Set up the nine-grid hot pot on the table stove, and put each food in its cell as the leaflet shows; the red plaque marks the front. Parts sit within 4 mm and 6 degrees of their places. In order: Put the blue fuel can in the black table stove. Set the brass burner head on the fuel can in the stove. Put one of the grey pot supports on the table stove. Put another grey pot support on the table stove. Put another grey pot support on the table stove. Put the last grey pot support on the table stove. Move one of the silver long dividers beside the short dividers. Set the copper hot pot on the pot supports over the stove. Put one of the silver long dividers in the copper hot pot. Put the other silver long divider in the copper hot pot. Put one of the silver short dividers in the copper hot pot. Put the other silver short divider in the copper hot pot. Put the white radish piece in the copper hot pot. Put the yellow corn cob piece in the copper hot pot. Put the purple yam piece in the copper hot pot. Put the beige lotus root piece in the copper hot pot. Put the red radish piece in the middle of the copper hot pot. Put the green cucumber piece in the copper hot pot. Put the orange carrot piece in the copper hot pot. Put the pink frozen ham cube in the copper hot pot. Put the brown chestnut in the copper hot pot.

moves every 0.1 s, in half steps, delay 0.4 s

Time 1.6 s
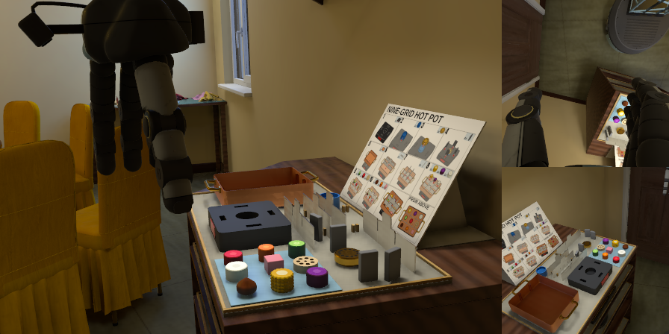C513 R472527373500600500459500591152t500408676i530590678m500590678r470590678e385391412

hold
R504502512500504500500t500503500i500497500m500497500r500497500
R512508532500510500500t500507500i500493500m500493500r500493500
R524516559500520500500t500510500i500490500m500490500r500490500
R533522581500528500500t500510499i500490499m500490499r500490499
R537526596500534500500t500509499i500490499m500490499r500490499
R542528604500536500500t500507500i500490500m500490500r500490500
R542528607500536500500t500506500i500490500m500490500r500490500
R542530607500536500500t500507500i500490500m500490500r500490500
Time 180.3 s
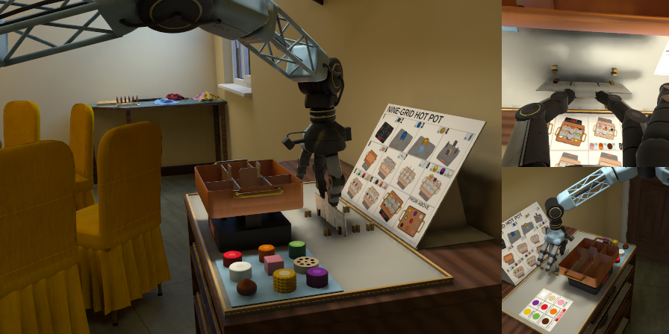C513 R543584537507600504480497598036t500469676i530624658m500529678r470624658e470473451

R497426501500504500500i500492505r500492505e488462492
R493414500499508502500i500492505r500492505e485458490
R484406499499514502500i500492505r500492505
R473406501501522503500i500492505r500492505
R460412500501534503500i500493504r500492504
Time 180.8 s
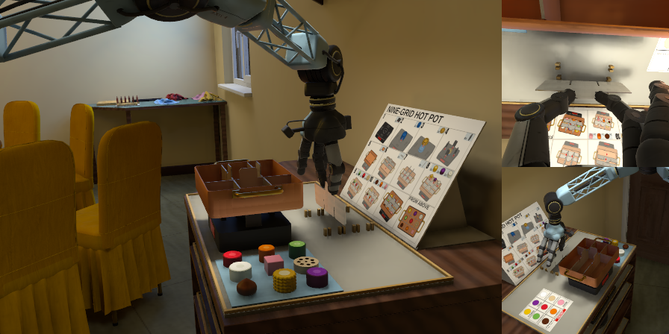C513 R543574537507600504480497598034t500470675i530611668m500527678r470612667e468466450

R450420500501544503500i500496502r500492504e471430490
R444434502499548504500
R442446500499548504500
R443458499499550504500i500498500r500498501
R441464499501550503500e469444496
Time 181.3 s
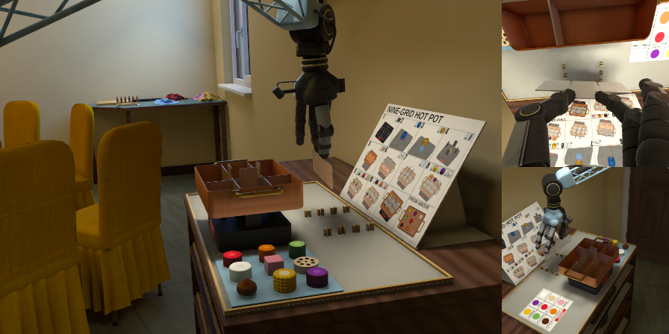C513 R535549537507600503505497600034t500470675i530599675m500527678r470598674e462449447

R441470499501550503500i500497501e469450496
R442474500502550504500
R442474500502550504500
R442474500502550504500
R441478499502550504500e465452503
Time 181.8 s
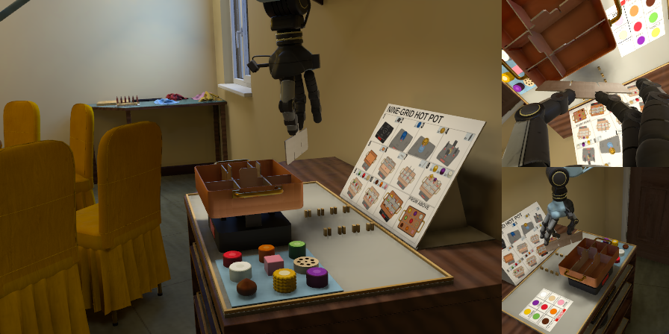C513 R520539537505600501547497588034t500470675i530596675m500527678r470595676e453434446

R442482500502550504500e466456504
R442488500501550503500e465456506
R442492500501550503500
R443508499503548502500
R448524499503544502500
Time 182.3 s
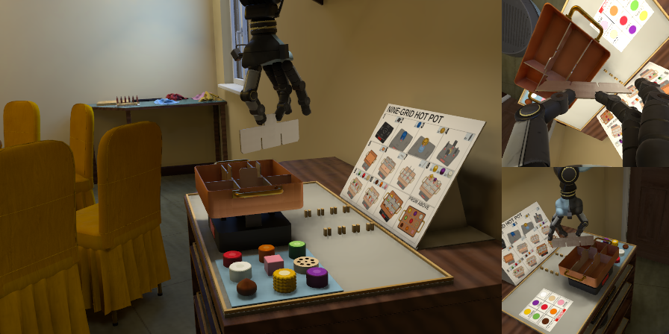C513 R505533537504600501581497559034t500470675i530595676m500527678r470595676e444420447

R462542499502530501500
R480548501500516500500e511510509
R494544498e519520503
R501532498e516516501
R500516500e508508503
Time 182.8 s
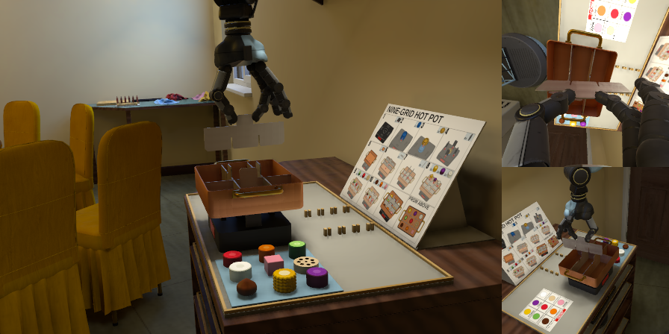C513 R492537537503600501597497523034t500470675i530595676m500527678r470595676e437412450

Re502504501
hold
hold
hold
hold
